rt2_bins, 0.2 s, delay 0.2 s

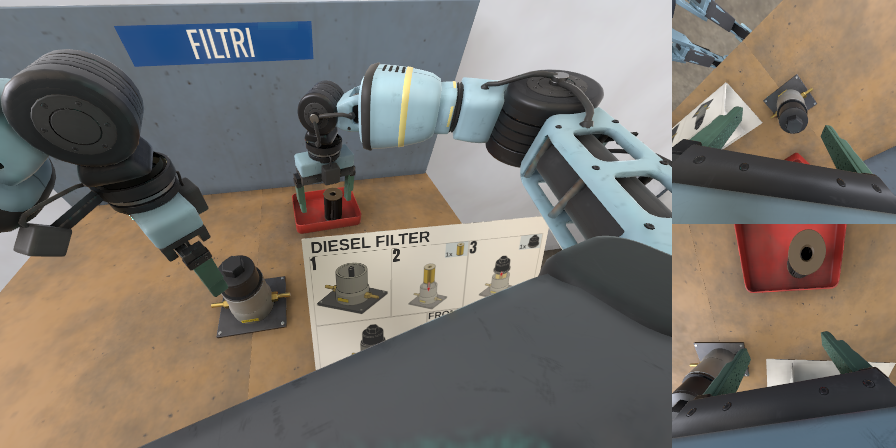R 531 -163 180, 0 1 -100, 2 -100 -1, 100. L 380 85 269, 0 1 -100, 89 46 0, 110. Base. Head -21 47. Camera 122 -29 556, 64 -25 -73, -36 -93 0

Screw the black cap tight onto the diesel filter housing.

1 128 128 128 128 128 128 24 128 128 128 128 128 128 0 128 128 128 128 128
